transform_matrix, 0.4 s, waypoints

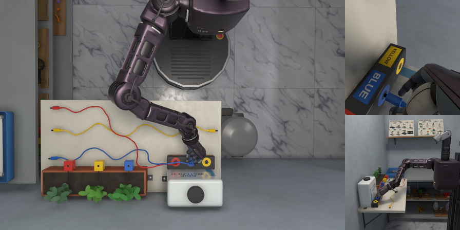R 616 -53 70, 80 -32 -51, 34 94 -6, 11, tips 13 23 104, 13 57 106, 6 36 56, -8 34 49, -18 34 44. Base. Camera 399 -159 1207, 2 2 -100, 0 100 2
matrix: -0.498 0.341 0.797 0.616 0.126 0.938 -0.323 -0.053 -0.858 -0.061 -0.510 0.070; gripper: 0.011; thumb: 0.013 0.023 0.104; index: 0.013 0.057 0.106; middle: 0.006 0.036 0.056; ring: -0.008 0.034 0.049; little: -0.018 0.034 0.044
base: 0.000 0.000 0.000

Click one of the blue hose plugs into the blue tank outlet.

matrix: -0.522 0.342 0.781 0.615 0.067 0.929 -0.363 -0.053 -0.850 -0.137 -0.508 0.082; gripper: 0.012; thumb: 0.013 0.022 0.104; index: 0.013 0.056 0.106; middle: 0.005 0.036 0.059; ring: -0.008 0.034 0.053; little: -0.018 0.033 0.050
